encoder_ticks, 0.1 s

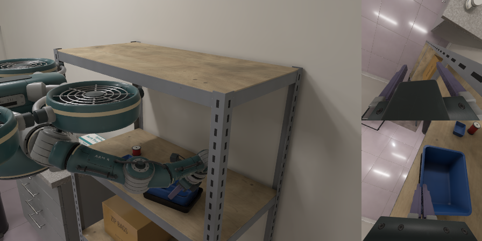R joints 59 55 -51 49 102 -98 64, 361 -317 64, -6 58 -82, 96 25 11, 2. L joints 18 76 -32 133 -108 90 -10, 227 277 33, 0 0 -100, 85 52 0, 80. Torso joints 807. Camera -254 -924 699, 68 63 -37, 69 -72 2
2725,2669,1469,2607,3214,929,2780,2,2258,2917,1683,3564,815,3066,1939,80,807

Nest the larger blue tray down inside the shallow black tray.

2724,2670,1469,2608,3214,930,2779,26,2258,2917,1683,3563,815,3066,1939,80,807
